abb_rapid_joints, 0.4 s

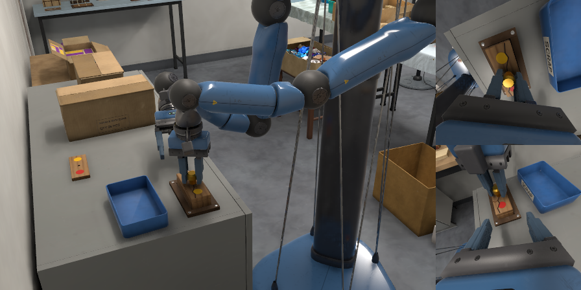R joints 52 1 126 60 -109 123, 424 -361 974, 66 48 -57, 58 -81 -1, 75. L joints -49 60 43 0 -103 -115, 506 -274 959, 0 0 -100, 28 -96 0, 27. Torso joints 637. Base. Camera 1356 215 1574, -79 -38 -47, -42 91 -4
T_ROB_R: MoveAbsJ [52.0,1.2,126.2,59.9,-109.0,123.3], vmax, fine, tool0;
T_ROB_R: g_MoveTo 75.0;
T_ROB_L: MoveAbsJ [-49.0,59.6,43.0,0.0,-102.8,-114.8], vmax, fine, tool0;
T_ROB_L: g_MoveTo 26.8;
Set_torso [636.5];
Set_base [0.0,0.0,0.0];

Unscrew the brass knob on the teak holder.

T_ROB_L: MoveAbsJ [-49.0,59.7,42.9,0.1,-102.6,-63.4], vmax, fine, tool0;
T_ROB_L: g_MoveTo 14.8;
Set_base [0.0,0.1,0.0];
